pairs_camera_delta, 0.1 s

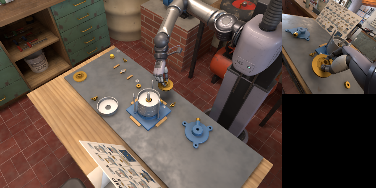R 118 -56 1049, 34 74 59, -49 67 -56, 9, tips 13 23 105, 14 52 106, 5 37 55, -9 35 49. Base. Camera 1755, -3 -62 -78

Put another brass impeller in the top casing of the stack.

position x=-8 y=-34 z=-58 rotation rx=-0.1 ry=-0.6 rz=-0.8 grip=-9 thumb thumb_x=+1 thumb_y=+7 thumb_z=-2 index index_x=+0 index_y=-8 index_z=-3 middle middle_x=+0 middle_y=+0 middle_z=+1 ring ring_x=+0 ring_y=+0 ring_z=+1 | base forward=+0 left=+0 turn_left=+0.0
